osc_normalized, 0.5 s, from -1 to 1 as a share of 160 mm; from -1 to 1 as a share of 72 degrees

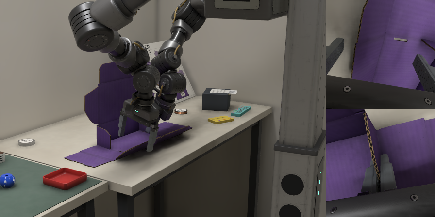R 442 -136 18, 47 -11 -88, -22 -98 0, 3. L 381 87 52, 22 -6 -97, 95 -20 23, 110. Base. Camera -333 1409 540, 41 -88 -25, -91 -42 0

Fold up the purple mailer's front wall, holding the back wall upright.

[0.000, 0.000, 0.000, 0.000, 0.000, 0.000, 1.00, 0.256, -0.007, 0.181, -0.031, 0.054, 0.012, -1.00, 0.000, 0.000, 0.000]
